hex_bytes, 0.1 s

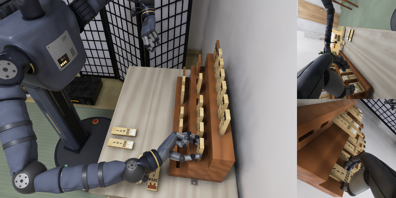R 131 627 316, 99 2 -15, 15 -1 99, 30, tips 14 24 124, 24 68 125, 6 69 125, -10 43 56, -22 42 51. L 4 587 848, 48 84 -24, 45 0 89, 44, tips 15 -17 124, 24 -76 125, 7 -76 125, -9 -40 66, -21 -39 59. Base. Camera 1585, -4 76 65, 100 5 0

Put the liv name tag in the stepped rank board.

7F9805803800800800D737F278283980384382180483C81C8008008008008008008008008008008008008AE800800800800800800800800800800800800800800800800800800
